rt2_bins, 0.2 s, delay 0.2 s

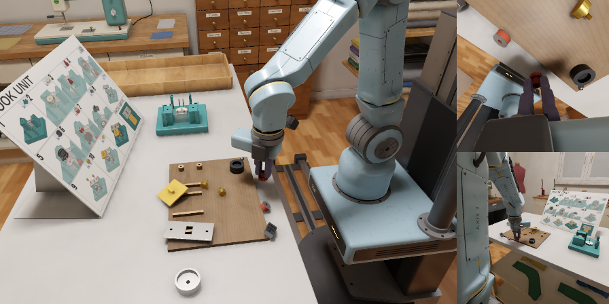R 389 140 51, 0 0 -100, 80 -60 0, 11. Camera 533 727 542, -8 -81 -59, -99 12 -3

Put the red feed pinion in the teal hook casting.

0 145 101 146 128 128 128 223
